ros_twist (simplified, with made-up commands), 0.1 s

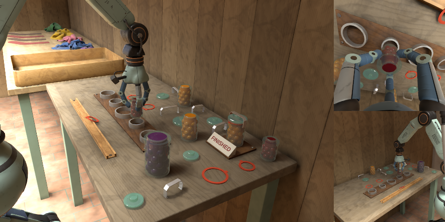R 433 -60 95, 0 -1 -100, 34 94 -1, 39, tips 0 -27 146, 23 13 146, -24 15 146. Base. Camera -43 -849 491, 56 72 -42, 79 -61 2

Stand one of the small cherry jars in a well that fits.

twist: {linear: {x: 0.010, y: 0.008, z: -0.034}, angular: {x: 0.00, y: 0.00, z: 0.00}}
gripper: {position: 0.024}
thumb: {thumb_x: 0.000, thumb_y: 0.000, thumb_z: 0.000}
index: {index_x: 0.000, index_y: 0.014, index_z: 0.004}
middle: {middle_x: 0.000, middle_y: 0.000, middle_z: 0.000}
cmd_vel: {linear: {x: 0.000, y: 0.000}, angular: {z: 0.00}}
